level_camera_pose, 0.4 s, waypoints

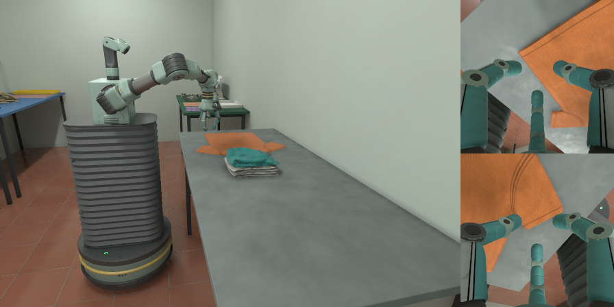R -112 339 1421, 0 100 0, -98 0 -20, 46, tips 0 -31 146, 27 15 147, -27 15 147. L -115 340 1745, 0 100 0, 98 0 19, 46, tips 0 31 146, 27 -16 146, -27 -15 146. Base. Camera 473, 1 32 95, 100 -2 0
R472585605500600500402500480046t500500500i500500500m500500500 L471585686500600500598500519046t500500500i500500500m500500500 B500500500

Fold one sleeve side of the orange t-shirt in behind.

R470593605500600500402500481044i499500500 L470593685500600500598500519041t500498500i497502499m504502499
